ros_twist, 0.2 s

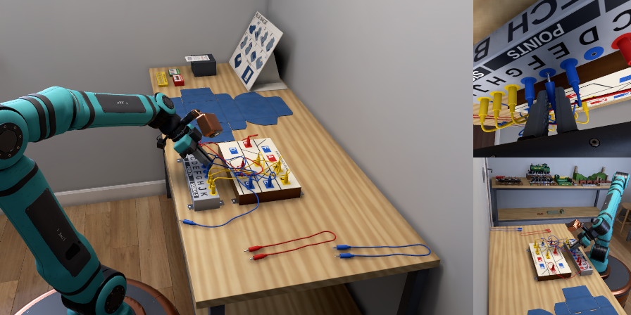R 466 143 875, 57 -32 -76, 50 87 1, 11. Camera 20 -981 1604, 37 78 -51, 90 -43 1

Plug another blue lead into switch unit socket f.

twist: {linear: {x: -0.013, y: 0.010, z: 0.000}, angular: {x: 0.00, y: 0.00, z: 0.00}}
gripper: {position: 0.000}
